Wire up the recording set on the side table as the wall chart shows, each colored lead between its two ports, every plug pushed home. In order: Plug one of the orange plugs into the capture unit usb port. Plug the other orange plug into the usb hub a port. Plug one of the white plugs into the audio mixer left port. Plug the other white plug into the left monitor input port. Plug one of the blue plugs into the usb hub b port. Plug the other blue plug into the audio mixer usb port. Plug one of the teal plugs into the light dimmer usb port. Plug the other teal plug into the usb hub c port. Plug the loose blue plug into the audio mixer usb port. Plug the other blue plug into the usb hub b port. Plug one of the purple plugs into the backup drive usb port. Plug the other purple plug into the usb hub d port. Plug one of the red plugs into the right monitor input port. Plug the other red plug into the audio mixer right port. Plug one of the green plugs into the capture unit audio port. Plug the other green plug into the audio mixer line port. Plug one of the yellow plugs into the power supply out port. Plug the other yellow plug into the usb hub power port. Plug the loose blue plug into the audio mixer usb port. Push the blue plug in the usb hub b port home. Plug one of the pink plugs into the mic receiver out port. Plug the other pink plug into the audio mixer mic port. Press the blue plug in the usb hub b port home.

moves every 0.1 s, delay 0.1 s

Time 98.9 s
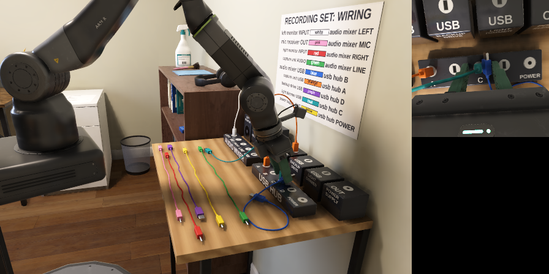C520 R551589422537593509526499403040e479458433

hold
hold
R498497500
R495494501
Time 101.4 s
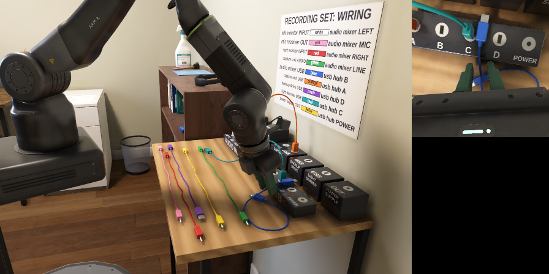C520 R540595413533593518549500413024e478459422

hold
hold
hold
hold
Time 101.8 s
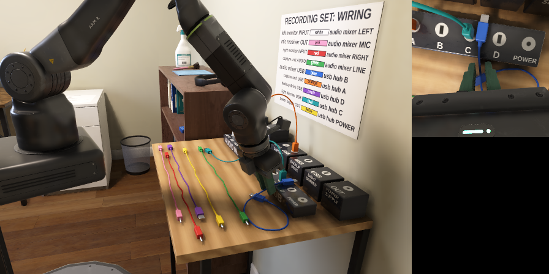C520 R540595413533593518549500413005e478459422

hold
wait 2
R495494500
R491489499499498500500
R488489501497493501500
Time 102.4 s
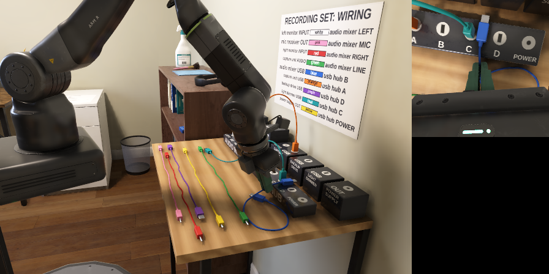C520 R539593413533593518549500413002e478458422

R486492504495486502500
R483497508492478504500
R481499510490472505500
R479501512490469505500
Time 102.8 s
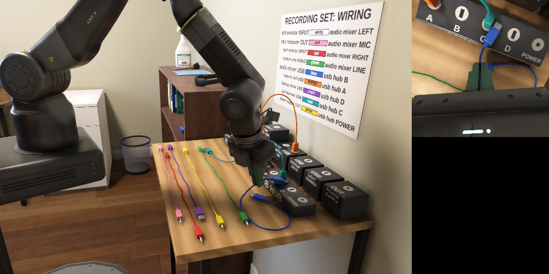C520 R533591415524596517569495428002e475454424

R478501512491467505500
R479503511493467506500
R480505511494469506500
R485511511496475505500
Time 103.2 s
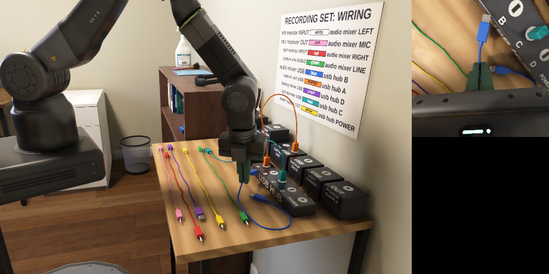C520 R524592420509599513595496469002e475454429

R489516510497482504500
R493515507499489503500
R496511506500493501500
R498505503500496500500
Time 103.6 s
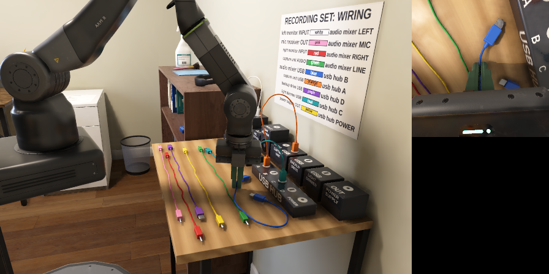C520 R520598424500599511600500493002e478458433

hold
hold
hold
hold
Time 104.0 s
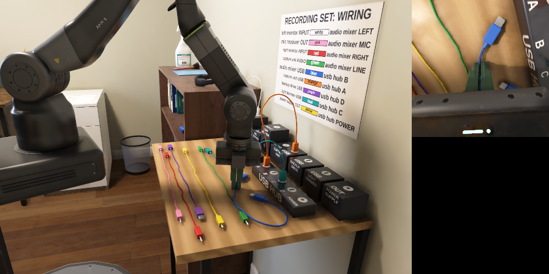C520 R520599424500599511600500495002e479459434

hold
R499499500500500500518
hold
hold
hold
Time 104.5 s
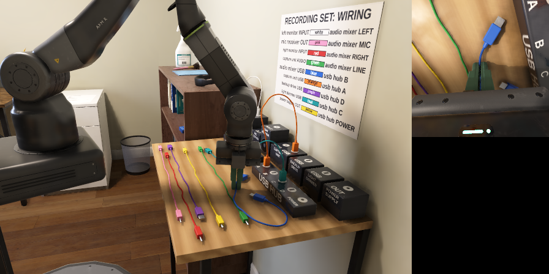C520 R520599424500599511600500495002e479459434

hold
hold
hold
R499494500500503499500
R499487500500506499508
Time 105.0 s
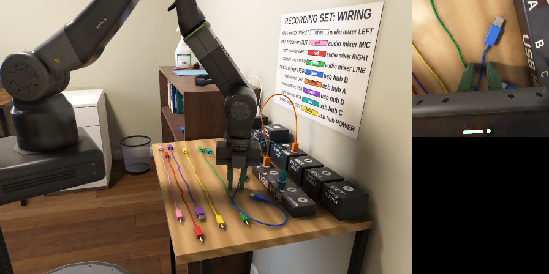C520 R520599424500599511600500495020e479459434

R500476500500511498500
R503469500500517496500
R510472499502526495500
R519480498503533494500
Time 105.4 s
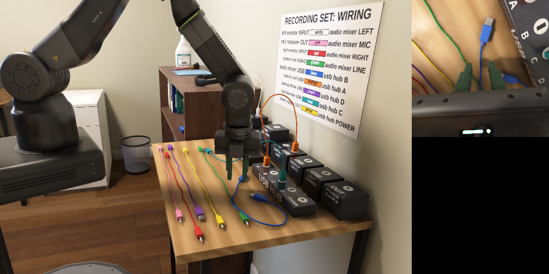C520 R521590424505599510598497479028e473452434

R526488496505536494500
R528492497506537493500
R528493496508537493500
R528493497509536493500
